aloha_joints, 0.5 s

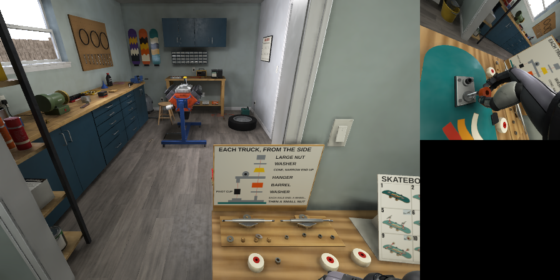R joints 111 106 68 128 -81 -58 -25, 369 -276 147, 1 0 -100, 73 69 0, 17, tips 12 23 104, 19 52 105, 5 54 105, -9 36 47. Torso joints 790. Base. Head 0 25. Camera 142 -2 675, 90 0 -43, 0 -100 0
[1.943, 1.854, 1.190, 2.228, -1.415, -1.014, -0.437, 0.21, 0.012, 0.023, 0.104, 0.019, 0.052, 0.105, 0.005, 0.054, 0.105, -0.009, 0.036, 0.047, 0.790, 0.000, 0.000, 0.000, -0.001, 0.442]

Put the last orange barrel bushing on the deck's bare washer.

[1.933, 1.845, 1.168, 2.230, -1.418, -0.989, -0.457, 0.03, 0.014, 0.034, 0.102, 0.019, 0.048, 0.103, 0.005, 0.049, 0.103, -0.009, 0.036, 0.047, 0.790, 0.000, 0.000, 0.000, -0.001, 0.442]
